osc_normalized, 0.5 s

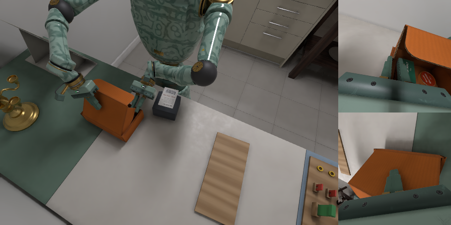R 596 -52 158, 9 45 -89, 29 -86 -41, 0. L 515 79 121, 95 5 -32, 6 -100 4, 14. Base. Camera 787 391 803, -42 -21 -88, -47 88 1

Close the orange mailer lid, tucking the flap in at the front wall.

[-0.001, 0.006, -0.007, 0.000, 0.000, 0.000, 1.00, -0.128, 0.219, 0.228, -0.088, 0.346, -0.151, 0.82, 0.000, 0.000, 0.000]
